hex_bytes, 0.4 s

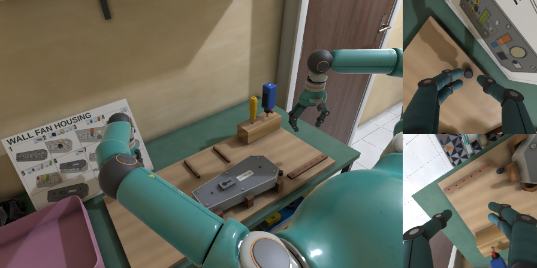R 336 562 760, 0 100 0, -100 0 -10, 66, tips 0 -42 145, 12 41 146, -12 41 146. L -290 679 657, -1 100 -3, 23 3 97, 25, tips 0 22 146, 12 -21 147, -12 -20 147. Base. Camera 736, -5 60 80, 100 7 0

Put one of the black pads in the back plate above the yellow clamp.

8047FF8038008008007A180080080080080080080080080080B7FB84C800800800CD1800800800800800800800800800800800800
